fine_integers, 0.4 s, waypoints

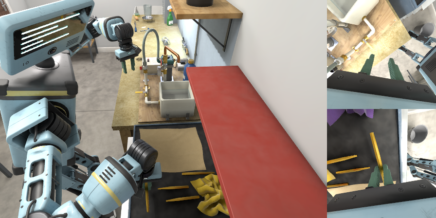R 288 -491 54, -1 0 -100, -95 32 1, 11. L 429 98 211, 0 0 -100, -97 -25 0, 41. Base. Camera 201 -816 746, 32 67 -67, 90 -43 0
28773,-49129,5409,18330,-25399,-19,1136,42861,9806,21057,24851,-19194,0,4053,0,0,0

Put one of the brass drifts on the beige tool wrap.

37194,-35868,6166,17730,-25790,-152,0,42897,9814,21031,24847,-19190,-2,4053,8,-8,2
